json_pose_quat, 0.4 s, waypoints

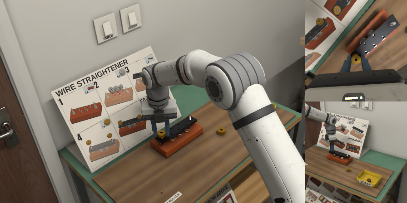R 598 -339 87, 1 0 -100, -88 -47 -1, 29. Camera 147 405 825, 44 -69 -57, -88 -47 -10
{"arm": {"position": [0.598, -0.339, 0.087], "rotation": [0.001, -0.856, 0.517, -0.004], "gripper": 0.029}}

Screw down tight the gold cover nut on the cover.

{"arm": {"rotation": [0.000, -0.740, 0.672, -0.004], "gripper": 0.019}}
